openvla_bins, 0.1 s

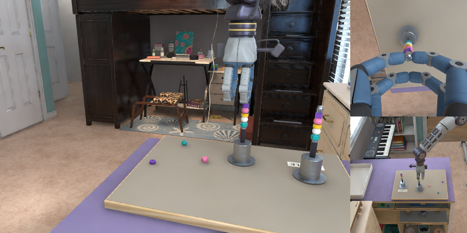R 147 -33 659, 0 95 30, -35 28 -89, 7, tips 18 -11 130, 18 12 130, -18 6 130, -18 -6 129. Base. Camera 334, 0 -95 -30

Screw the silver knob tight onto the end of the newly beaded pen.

130 127 130 128 168 141 0 128 128 128 128 128 128 128 128 128 128 128 128 128 128 128
